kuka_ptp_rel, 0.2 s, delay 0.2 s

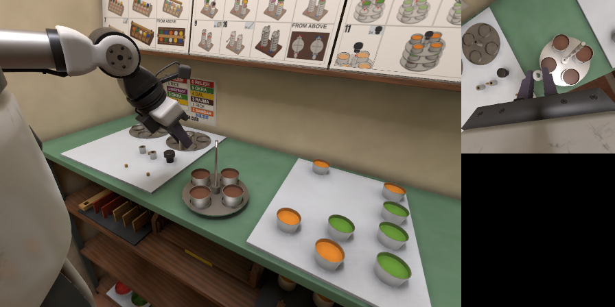R joints -106 103 82 129 80 56 -11, 636 199 141, 51 -14 -85, -26 -96 0, 18. Torso joints 627. Camera 274 -114 364, 78 40 -48, 48 -88 5

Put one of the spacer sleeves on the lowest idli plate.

PTP_REL {A1 3.49, A2 0.46, A3 -3.95, A4 1.23, A5 0.74, A6 3.35, A7 -8.17}
GRIP(9.6)
